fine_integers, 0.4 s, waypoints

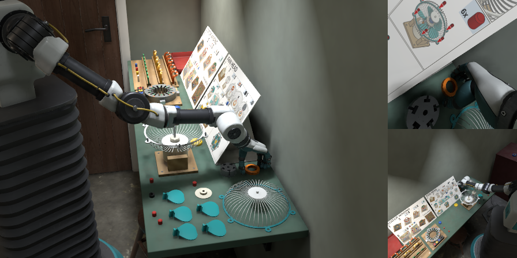R 567 -532 16, -1 -8 -100, 99 -10 0, 63, tips 15 8 125, 21 86 126, 4 86 125, -12 86 122, -28 87 109. Base. Camera -338 -1302 848, 55 67 -50, 77 -64 -1
56713,-53193,1648,22933,20685,-961,6342,1512,765,12459,2090,8625,12586,397,8591,12546,-1241,8639,12197,-2777,8729,10947,0,0,0

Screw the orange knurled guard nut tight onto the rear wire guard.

56883,-53181,1494,22926,20691,-950,4946,1520,1525,12459,2087,7998,12585,400,7699,12547,-1239,7825,12197,-2771,8016,10950,5,-4,0
